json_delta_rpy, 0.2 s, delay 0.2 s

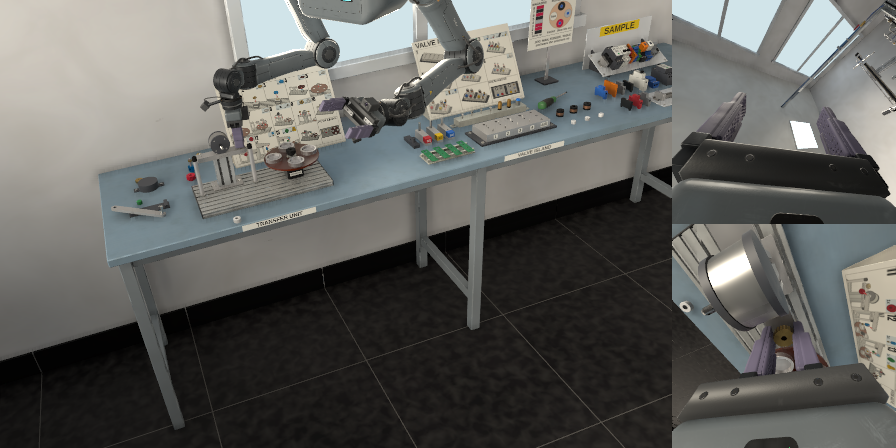R 281 -279 981, 0 0 -100, -69 -73 0, 26. L 423 290 1242, 96 -6 28, 18 90 -40, 94. Base. Camera 1477 1243 1871, -61 -58 -55, -64 76 -9

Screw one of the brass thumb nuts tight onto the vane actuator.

{"right": {"position": {"x": 0.3, "y": 0.5, "z": -0.1}, "rotation": {"roll": 0.0, "pitch": 0.0, "yaw": -23.8}, "grip": 0.00}}
